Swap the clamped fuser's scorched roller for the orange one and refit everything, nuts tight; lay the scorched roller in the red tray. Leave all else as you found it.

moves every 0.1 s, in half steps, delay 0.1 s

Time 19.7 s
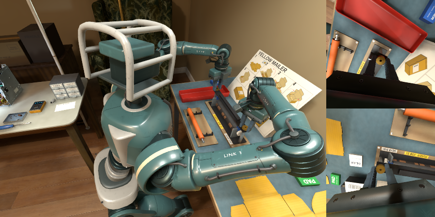C541 R586645379500600500436500577025e571581306 L572644453501600500585499553025e502594481

R504502503500378500500e510522497 L500500500498380501500
R502502504503380501500 L500500500497382499500
R502502504503380501500 L500500500499382498500e497482495
R502502504503378501500 L500500500500380500500
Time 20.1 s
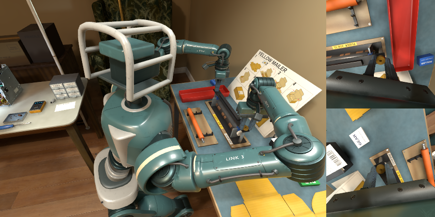C541 R587645379500600500401500486025e574587305 L572644453501600501500499600025e501590479

R501502502502378499500e508518498 L500500500498380501500
R499502503500380500500 L501500497497382499500
R499502503500380500500 L500500500497380499500
R499502503501380502500e506520499 L502500499498380501500
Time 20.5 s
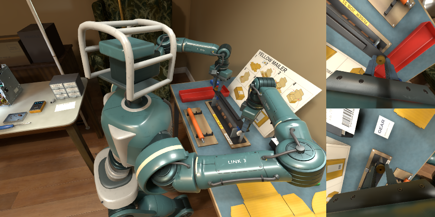C541 R587645379501600500440500420025e575590305 L572644453501600501429500571025e501588479

R498502501501380502500 L502500499500382500500
R498502501501380502500 L502500499499382498500e496476488
R498502501501380502500 L502500499499380498500
R497502499500380500500e504512498 L502500499499380498500
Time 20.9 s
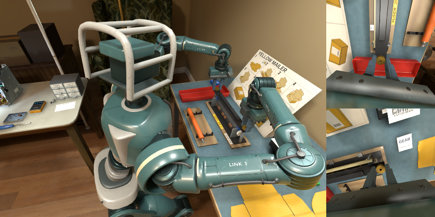C541 R587644379500600500526500403025e576594305 L572644453500600501401500488025e501584477

R499502498500388500500 L502498499499390498500
R499502498498430501500 L502498499500432500500
R499502498498474501500 L502500499500476500500
hold
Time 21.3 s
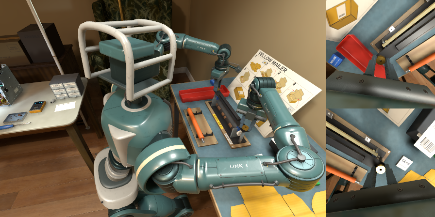C541 R587644379500600500584500446025e577596305 L572644453500600501435501424025e501580475

L502500499499500498500
hold
R499502498500508500510 L502500499500510500510
R499502498500550500508 L502500499500552500508
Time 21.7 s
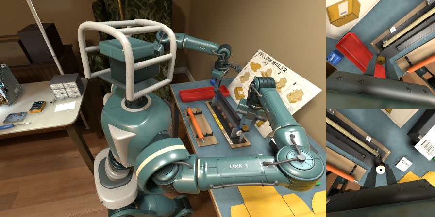C541 R587644379500600500585500448026e577596305 L572644453500600501436501423025e501580475

R502502499500596500500e495486496 L500500500500596500500
R500500500500616500500 L498500501500614500500
R500498500500618500500 L500500500500618500500
R500500500501618502500 L500500500502620499500
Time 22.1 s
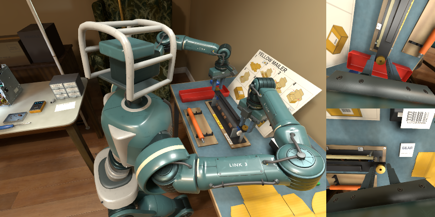C541 R586645379500600500532500405033e576594305 L572644453500600500402500483033e501583476

R500500500501620502500e495484498 L498500501502620499500
R500500500500620500500 L500500500503618501500
R500500500500618500500 L500500500501618502500e504510503
R500500500500618500500 L500500500500618500500
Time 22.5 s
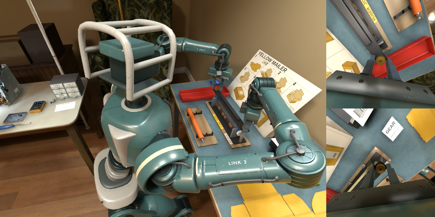C541 R587645379500600500445500416033e575591305 L572644453500600501425500566033e501588478

R500498500500620500500e490476503 L500500500500620500500
R500500500500620500500 L500500500502620499500
R500500500500618500500 L501500502502618499500
R500500500500618500500 L500500500501618502500e501506502
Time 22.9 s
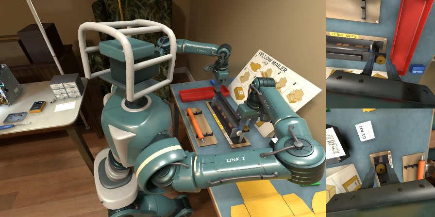C541 R587645379500600500400500491033e573587305 L572644453501600501506499600033e502591479

R500500500500620500500 L500502500501620502500
R500500500500620500500e488474504 L500500500502620499500
R500500500500618500500 L500500500500618500500
R500498500500618500500 L500500500501618502500
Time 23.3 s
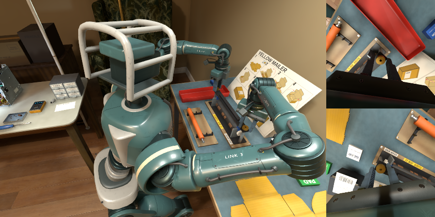C541 R587645379500600500431500572033e572582306 L572644453501600501582499558033e502593480

R500500500500620500500 L500500500500620500500
R501500502500620500500e484472508 L500500500500620500500
R498500501500618500500 L500500500502618499500
R500500500500618500500 L500500500502620499500e501504502
